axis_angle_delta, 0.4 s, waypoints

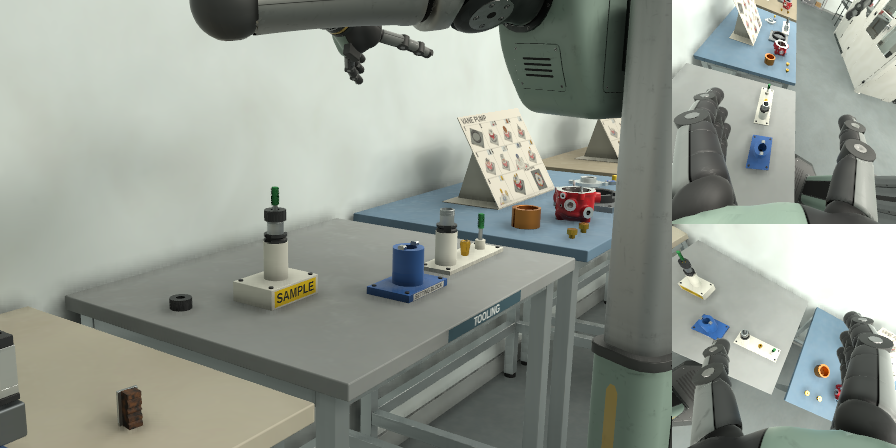R 491 -267 1395, 66 43 -61, 71 -62 33, 126, tips 0 -75 145, 23 74 147, 0 74 147, -23 74 147. L 447 130 1321, 28 -85 -46, -88 -41 22, 126, tips 0 76 145, 23 -74 147, 0 -74 147, -23 -74 147. Base. Camera -868 999 1369, 85 -48 -22, -50 -87 0

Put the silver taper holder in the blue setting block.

right position: 0.3 -0.3 -0.2; rotation: 0.54 0.84 0.09 0.1
left position: 0.3 -0.2 -0.1; rotation: 0.86 0.39 0.34 0.1
base: 0.0 0.0 -0.1
